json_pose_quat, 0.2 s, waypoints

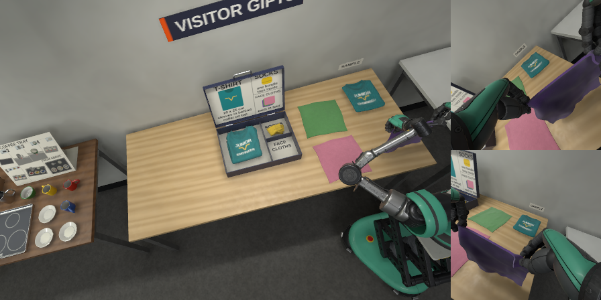R 471 -102 1074, 1 43 -90, 100 6 4, 1, tips 14 37 125, 20 53 126, 4 53 126, -13 47 122, -27 49 109. L 468 95 1075, 0 -1 -100, -99 15 0, 0, tips 12 -43 125, 22 -54 127, 5 -54 128, -13 -47 122, -28 -49 109. Base. Camera -54 878 2270, 48 4 -87, -21 -96 -16
{"right": {"position": [0.471, -0.102, 1.074], "rotation": [0.147, -0.665, -0.714, -0.163], "gripper": 0.001, "thumb": [0.014, 0.037, 0.125], "index": [0.020, 0.053, 0.126], "middle": [0.004, 0.053, 0.126], "ring": [-0.013, 0.047, 0.122], "little": [-0.027, 0.049, 0.109]}, "left": {"position": [0.468, 0.095, 1.075], "rotation": [0.000, 0.653, -0.757, 0.003], "gripper": 0.000, "thumb": [0.012, -0.043, 0.125], "index": [0.022, -0.054, 0.127], "middle": [0.005, -0.054, 0.128], "ring": [-0.013, -0.047, 0.122], "little": [-0.028, -0.049, 0.109]}, "base": [0.000, 0.000, 0.000]}

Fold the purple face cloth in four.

{"right": {"gripper": 0.000, "thumb": [0.019, 0.072, 0.108], "index": [0.020, 0.033, 0.117], "middle": [0.005, 0.043, 0.120], "little": [-0.027, 0.050, 0.109]}, "left": {"rotation": [0.001, 0.654, -0.757, 0.004], "thumb": [0.019, -0.078, 0.108], "index": [0.019, -0.031, 0.117], "middle": [0.005, -0.041, 0.121]}}
